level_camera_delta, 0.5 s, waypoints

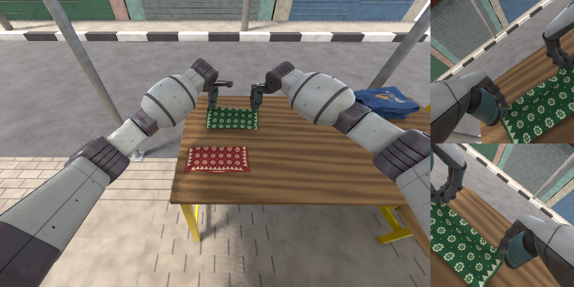R 208 527 725, 0 100 -1, -16 1 99, 0, tips 22 54 151, 29 70 154, 6 67 153. L -14 511 719, -1 100 0, -7 0 -100, 0, tips 22 -53 151, 30 -70 153, 6 -67 152. Base. Head 0 48. Camera 1416, 0 74 67, 100 0 0

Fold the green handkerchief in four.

R500449488499511500500t503518492i500485494m500495498 L497462500500503500501t502481493i499515494m500504498 B500500500 E499500
